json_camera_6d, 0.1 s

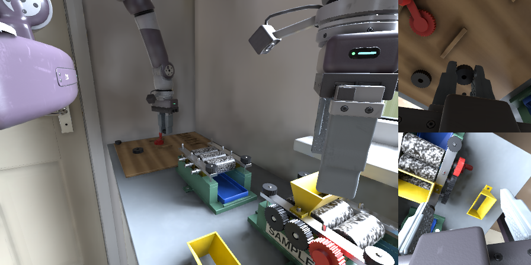R 146 31 222, 0 96 29, -44 26 -86, 94. L -131 -11 781, -1 96 29, 85 16 -51, 23. Base. Camera 304, 0 -96 -28
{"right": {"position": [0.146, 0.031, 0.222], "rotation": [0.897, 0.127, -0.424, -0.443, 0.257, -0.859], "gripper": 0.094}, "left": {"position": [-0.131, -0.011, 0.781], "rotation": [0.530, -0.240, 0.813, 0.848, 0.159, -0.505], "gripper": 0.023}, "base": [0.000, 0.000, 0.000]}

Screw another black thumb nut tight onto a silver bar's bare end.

{"right": {"position": [0.146, 0.031, 0.222], "rotation": [0.897, 0.128, -0.424, -0.443, 0.258, -0.859], "gripper": 0.094}, "left": {"position": [-0.093, -0.016, 0.745], "rotation": [0.399, -0.258, 0.880, 0.917, 0.114, -0.382], "gripper": 0.014}, "base": [0.000, 0.000, 0.000]}
